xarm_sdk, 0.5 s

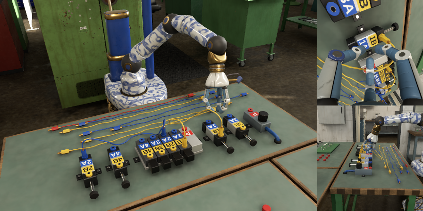R 647 173 121, 36 -14 -92, 62 -70 35, 22, tips 0 -19 147, 17 10 147, -16 9 146. Base. Camera 1383 -368 701, -79 31 -53, 39 92 -3
arm.set_servo_cartesian([647.3, 173.4, 120.7, 159.5, -9.4, 45.0])
arm.set_gripper_position(132)
arm.move_thumb(0.0, -18.8, 146.7)
arm.move_index(17.0, 9.5, 146.6)
arm.move_middle(-16.5, 9.4, 146.3)
base.move(0.0, 0.0, 0.0)

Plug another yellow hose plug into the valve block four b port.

arm.set_servo_cartesian([583.9, 177.9, 104.1, 184.4, -12.4, 27.5])
arm.set_gripper_position(133)
arm.move_thumb(0.0, -18.3, 146.7)
arm.move_index(17.4, 10.3, 146.3)
arm.move_middle(-16.4, 10.0, 146.4)
base.move(0.0, -0.1, 0.0)
